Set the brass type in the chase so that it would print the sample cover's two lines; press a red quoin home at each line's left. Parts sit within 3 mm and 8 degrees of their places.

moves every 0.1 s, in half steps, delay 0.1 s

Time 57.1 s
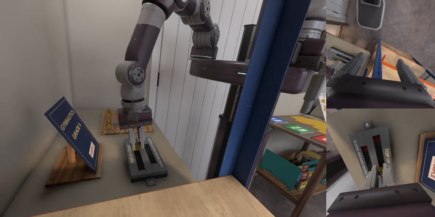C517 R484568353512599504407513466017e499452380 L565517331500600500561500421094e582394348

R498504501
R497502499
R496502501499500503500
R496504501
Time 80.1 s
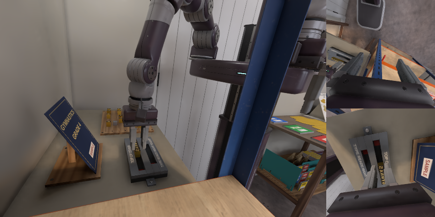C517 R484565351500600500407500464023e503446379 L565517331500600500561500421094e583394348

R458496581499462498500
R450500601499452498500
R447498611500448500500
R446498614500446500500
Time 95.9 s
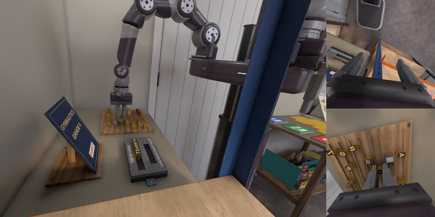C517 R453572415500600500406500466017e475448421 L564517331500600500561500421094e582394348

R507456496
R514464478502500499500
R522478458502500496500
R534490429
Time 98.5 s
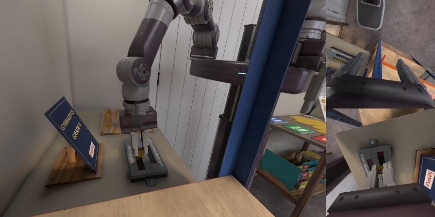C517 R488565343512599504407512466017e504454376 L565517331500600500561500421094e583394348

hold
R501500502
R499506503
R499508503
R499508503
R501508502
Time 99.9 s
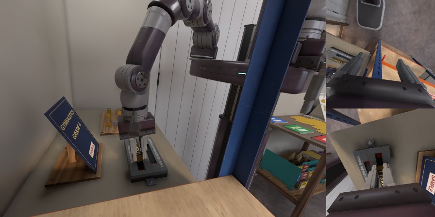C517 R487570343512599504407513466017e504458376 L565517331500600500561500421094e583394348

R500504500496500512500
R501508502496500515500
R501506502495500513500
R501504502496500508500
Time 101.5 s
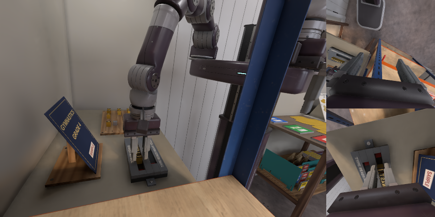C517 R487569343500600500406500466023e507453376 L565517331500600500561500421094e583394348

R494472545500486500500
R491488569502480499500
R486498594502474499500
R482498609500468500500
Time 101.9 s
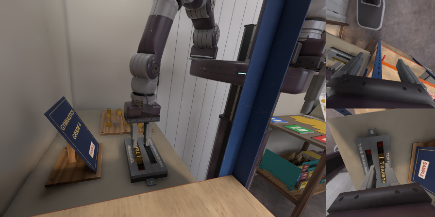C517 R486563352500600500410500457028e505445380 L565517331500600500561500421094e582394348

R482498616500466500500
R483498618502466499500
R483498618502466499500
R483500618500466500500e449486561 Le501500502
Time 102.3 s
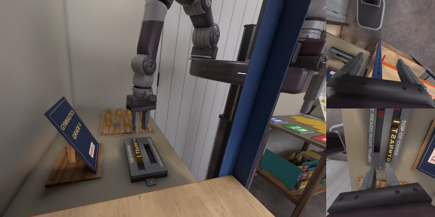C517 R481563380500600500425500434028e494438395 L565517331500600500561500421094e582394348

R482500616500466500500
R482498616502466499500
R482498616500466500500
R481498614500466500500
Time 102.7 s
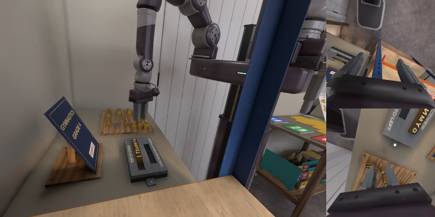C517 R478563402500600500442500418028e486437407 L565517331500600500561500421094e583395348

R479498608502468499500
R480498598502470499500
R482502577503476501500
R487506552503484501500
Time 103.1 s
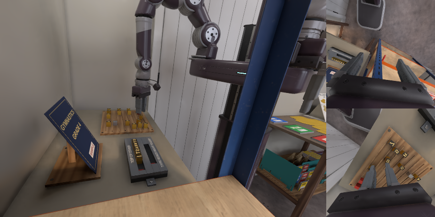C517 R475563426500600499464499407028e481437428 L565517332500600500561500421094e583395348

R492506527501492502500
R495506511
hold
hold
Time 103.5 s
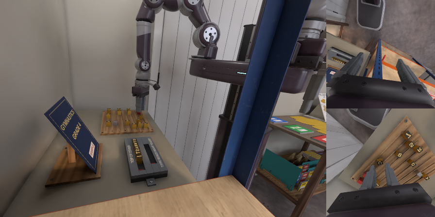C517 R473565434500600499471499404028e481439435 L564517331500600500561500421094e583395348

hold
hold
hold
R502498499
hold
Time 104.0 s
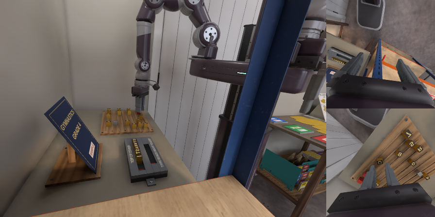C517 R473565434500600500471500404028e482439435 L564517331500600500561500421094e583395348

hold
hold
R503508501502498499500
R506518501502496499500
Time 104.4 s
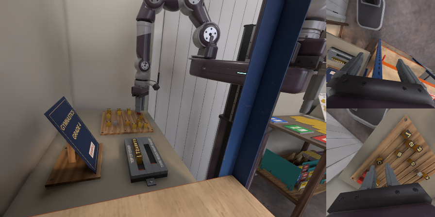C517 R473566434500600500471500404028e482439435 L564517331500600500561500421094e583395348

R506522501
R503520501
R501518502
R500514500
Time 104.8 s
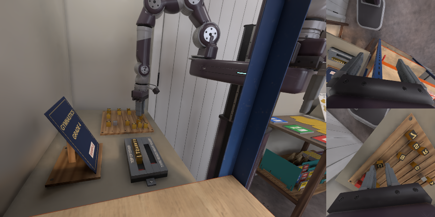C517 R473571434500600501473501404028e482444434 L564517331500600500561500421094e583395348

hold
R502500499
R503500501
hold
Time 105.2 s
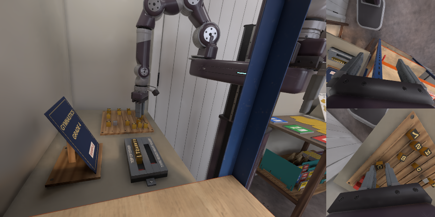C517 R473572434500600500473501404028e482446434 L564517331500600500561500421094e583395348

hold
R501498502500500500482
hold
hold
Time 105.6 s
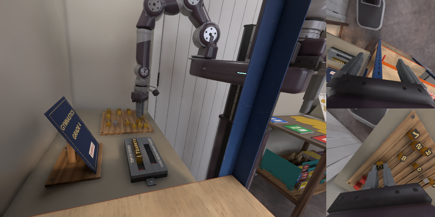C517 R473572434500600501473501404017e482446434 L564517331500600500561500421094e583395348

R502498499
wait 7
R503486501
R503472501
R503460501e513464501
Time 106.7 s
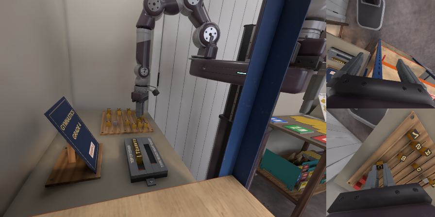C517 R473571434500600500473501404017e482445434 L564517331500600500561500421094e583395348

R504458495500496500500e512462497 Le501500502
R507466478499486498500e508470483
R509480460501472497500
R515492432501454497500
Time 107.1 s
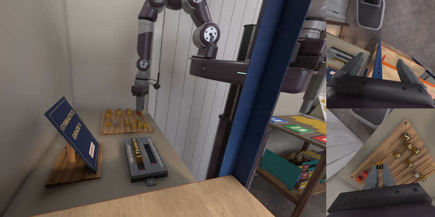C517 R473563432500600501477501403017e485437433 L565517332500600500561500421094e583395348

R518496408499440496500
R520498394498430497500e516504417
R526500388497426495500e526508417
R524498385496424493500 Le499500498
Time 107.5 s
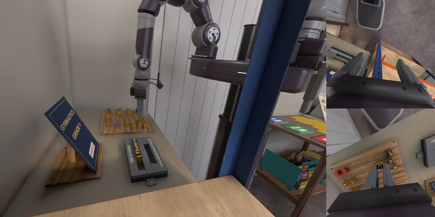C517 R476562413502600502520501402017e488437417 L564517331500600500561500421094e583395348

R524498385496424493500
R522500386496422493500
R521500384496422493500
R521500384494424492500
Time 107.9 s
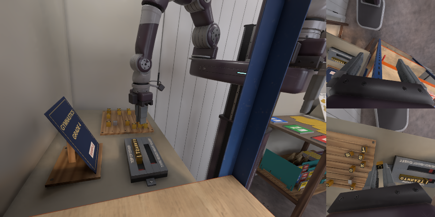C517 R481562388505600503571498429017e495439400 L565517331500600500561500421094e583395348

R523498383493424493500
R523498383493424493500
R522500386493424493500
R519500393493428493500
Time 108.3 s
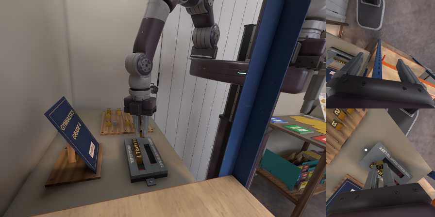C517 R486562362509600504598492480017e502445386 L565517331500600500561500421094e583395348

R517502404491436494500
R514508428492452496500
R509512453495468496500
R503510476496484498500
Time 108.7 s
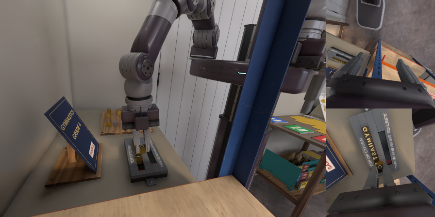C517 R489563341511599505596488527017e507454378 L565517331500600500561500421094e583395348

R498508494
hold
R499500503
hold
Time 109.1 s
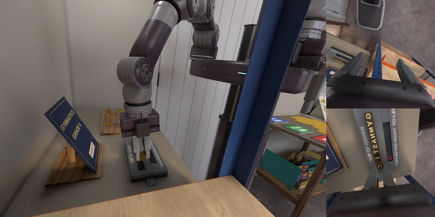C517 R490565338512599504593488534017e507458376 L565517331500600500561500421094e583395348

hold
hold
hold
R501498504
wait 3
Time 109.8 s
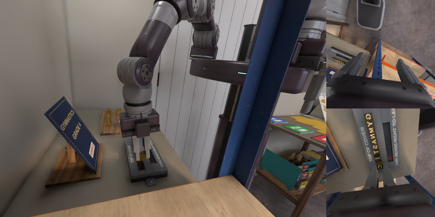C517 R490565338512599504593488534017e507457376 L565517331500600500561500421094e583395348

R499500503
R499504503
R499508503
R499508503
R499508503
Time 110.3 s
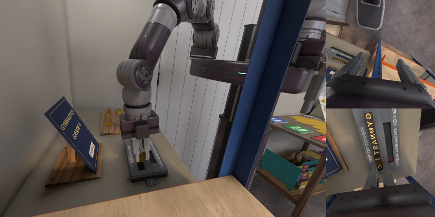C517 R489567338512599504593488534017e507459376 L565517331500600500561500421094e583395348

R501508502
R501506502
R499506503
R499504503
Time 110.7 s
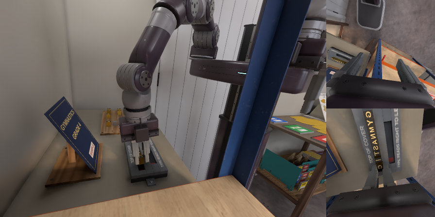C517 R489569338512599504593488534017e507460376 L565517331500600500561500421094e583395348

R498502501
R496504501
R494504499498500504500
R497506502496500508500
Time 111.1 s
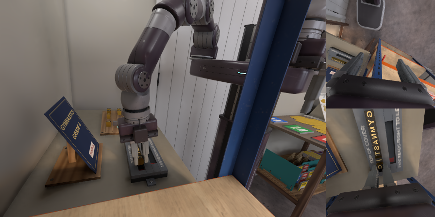C517 R489569338511599504593488533017e507462376 L565517331500600500561500421094e583395348

R499506503496498512500
R501504504495500513500
R500504507495500513500
R500502507497500509500
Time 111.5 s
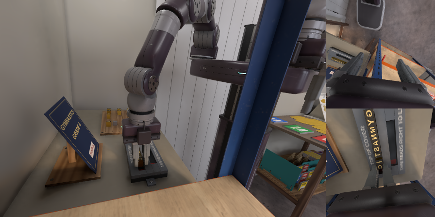C517 R489571339503600501594497534017e508460376 L565517331500600500561500421094e583395348

R500500510
R498500511
R498502508
hold
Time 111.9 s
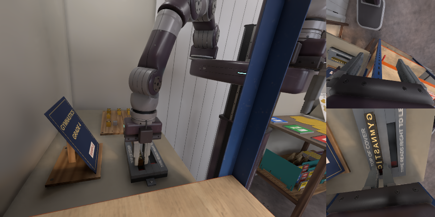C517 R488571340500600500594500534017e509458376 L565517331500600500561500421094e583395348

hold
R501502504
hold
hold
R499498503
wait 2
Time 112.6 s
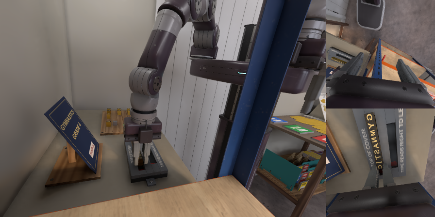C517 R488571340500600500594500534017e509458376 L565517331500600500561500421094e583395348

R501498502
hold
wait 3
R499498503500500500510
R499498503500500500506
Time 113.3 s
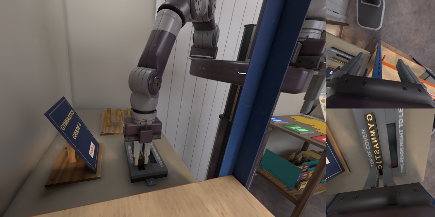C517 R488571340500600500594500534017e509458376 L565517331500600500561500421094e583395348

hold
hold
hold
R502488503
R502474503
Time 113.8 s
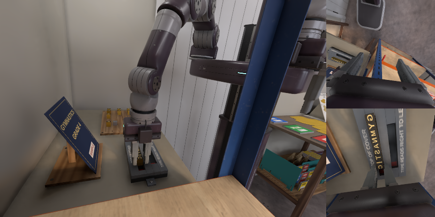C517 R488571340500600500594500534023e509458376 L565517331500600500561500421094e583395348

R500462510500504500500
R497460521500512500500
R494470545500528500500
R489488570500544500500
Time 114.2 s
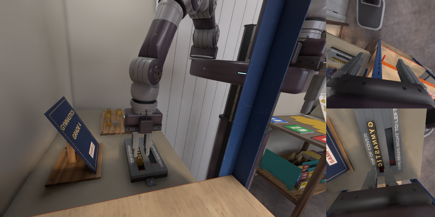C517 R488564342500600500595500530023e509451378 L565517331500600500561500421094e583395348

R485496595500560500500
R482498613502574499500
R481498622502580499500
R481498622501580502500
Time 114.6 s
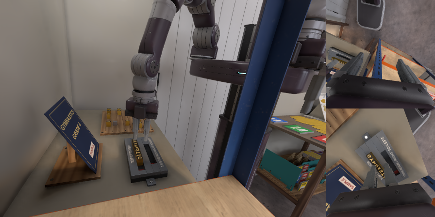C517 R485563361500600500599500486023e504444387 L565517331500600500561500421094e583395348

R481498622501580502500
R481498622502580499500
R482500616502576499500
R484500608503570501500
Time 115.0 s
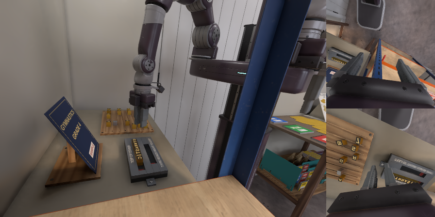C517 R481563388500600499573499432023e496439401 L565517331500600500561500421094e583395348

R488504586503556501500
R493508561503540501500
R495508532503522501500
R496508512
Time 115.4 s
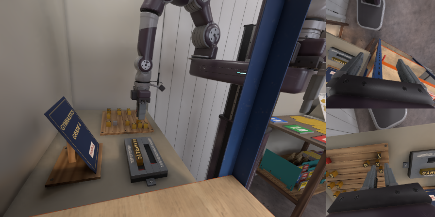C517 R478564407500600500538500407023e490438413 L564517331500600500561500421094e583395348

R499504503
R501500502500500500500
hold
hold
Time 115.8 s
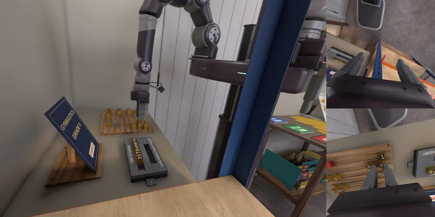C517 R477565408500600500534500406023e489439414 L564517331500600500561500421094e583395348

R501510497498500501500
R499522496498502501500e502522499 Le499500498
R502526499e503528501
R503524501e502526499 Le504502502
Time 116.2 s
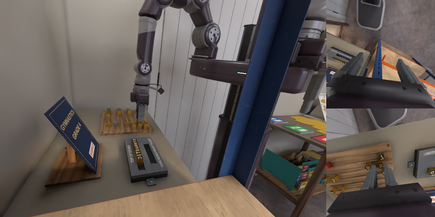C517 R477568408500600500534500406023e489442414 L565517331500600500561500421094e583395348

R501518502e502520499 Le500500500
R501512502e503514501 Le498500497
R500508500e506510501 Le498500497
Re503506501
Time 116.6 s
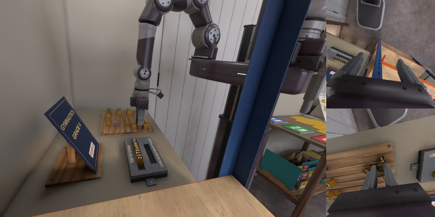C517 R477573408500600500533500406023e490447414 L565517331500600500561500421094e583395348

hold
hold
hold
R503498501499500503484
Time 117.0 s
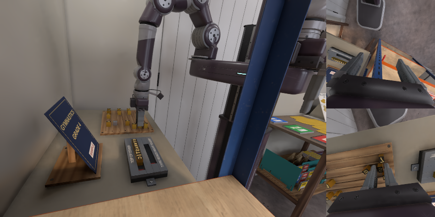C517 R477573408500600500533500406023e490447414 L565517331500600500561500421094e583395348

hold
R501500502500500500500
R501498502
hold
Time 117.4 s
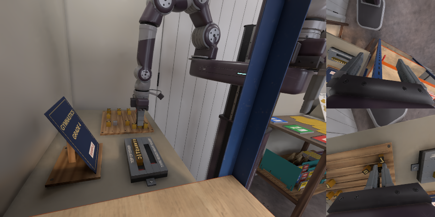C517 R477573408499600500533500406012e490447414 L565517331500600500561500421094e583395348

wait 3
R503498501
hold
hold
R503486501
R503472501
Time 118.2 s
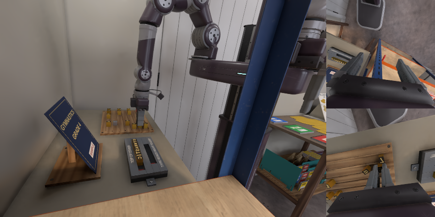C517 R477573408499600500533500406012e490447414 L564517331500600500561500421094e583395348

R503460501
R502454496
R505462479502500499500
R510478457502500496500
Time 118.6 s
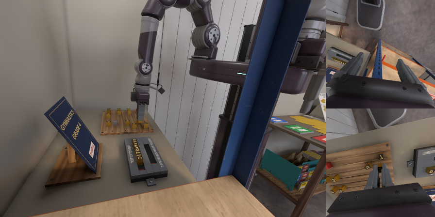C517 R477565407499600499533500406012e492440415 L565517331500600500561500421094e583395348

R515490429
R519496407501500494500
R521498392501500494500
R523500383501500494500
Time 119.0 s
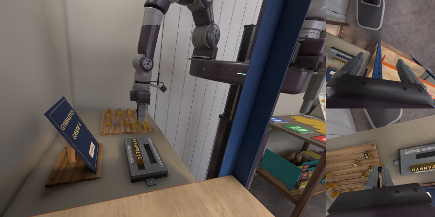C517 R480562393502600502533501406012e497439405 L564517331500600500561500421094e583395348

R526500381498500494500
R526498381498500494500
R524498382500500493500
R523500383
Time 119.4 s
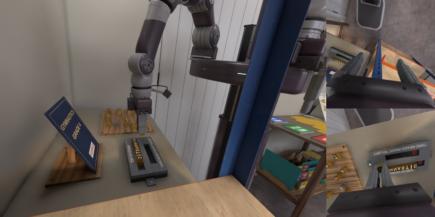C517 R485562367506600503533501406012e503444390 L565517331500600500561500421094e583395348

R521500389499500496500
R521500399498498494500
R517506426
R511512452498500497500
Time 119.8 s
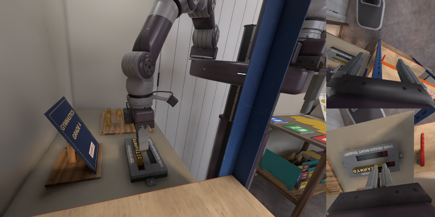C517 R489562343510599505534501406012e508453379 L565517331500600500561500421094e583394348

R503512476
R501508494
R501504502
R501500502
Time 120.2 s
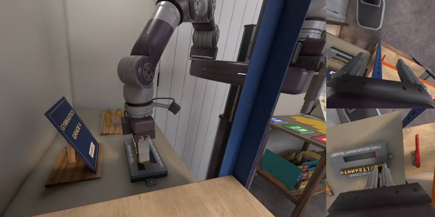C517 R491565336512599504534500406012e509459376 L565517331500600500561500421094e583394348

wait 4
R499498503
hold
R499498503
hold
hold
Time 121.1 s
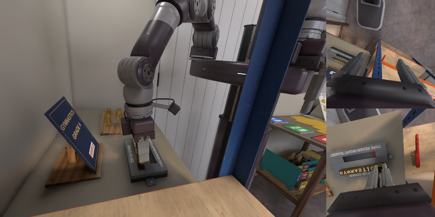C517 R491565336512599504534500406012e509459376 L565517331500600500561500421094e583395348

R499500503
R499504503
R498508504
R499510503
R501510504500502500500
